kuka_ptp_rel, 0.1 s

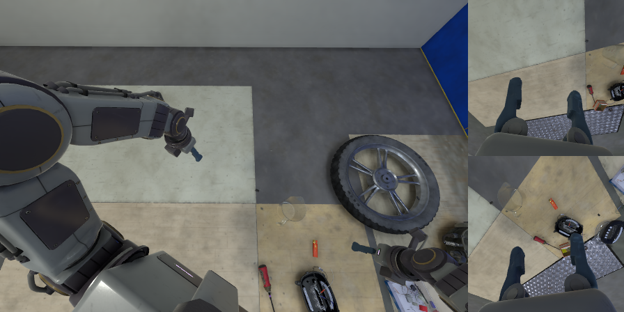R joints 142 4 -27 118 -15 -25 -18, 334 -346 476, 0 0 -100, 0 -100 0, 72. L joints 156 2 -10 127 -2 -28 -9, 324 269 516, 0 0 -100, 0 -100 0, 72. Torso joints 23. Base. Camera 208 28 1041, 31 18 -93, 50 -86 0

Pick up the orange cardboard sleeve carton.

R: PTP_REL {A1 0.33, A2 -0.15, A3 -0.14, A4 0.01, A5 -0.11, A6 -0.35, A7 0.03}
L: PTP_REL {A1 0.37, A2 -0.06, A3 0.00, A4 -0.04, A5 -0.01, A6 -0.41, A7 0.03}
SET_torso({t1 -2.0})
